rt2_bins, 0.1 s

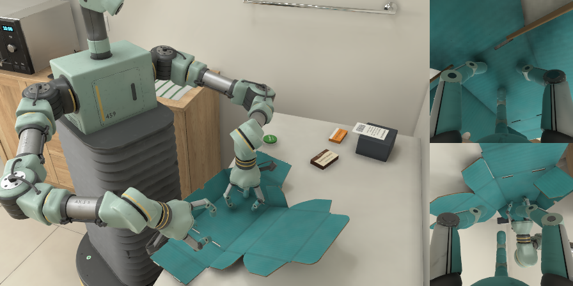R 600 -69 130, 2 73 -68, -81 41 41, 56, tips 0 -36 147, 31 18 146, -31 18 146. L 525 152 18, 0 0 -100, 99 15 0, 56, tips 0 36 147, 31 -18 147, -31 -18 147. Base. Camera 1152 -484 848, -64 53 -56, 65 76 -3

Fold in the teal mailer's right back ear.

0 133 124 127 129 139 118 156 128 128 128 128 128 128 128 128 128 128 128 128 128 128 128 150 128 128 128 128 128 128 128 128 128 128 128 128
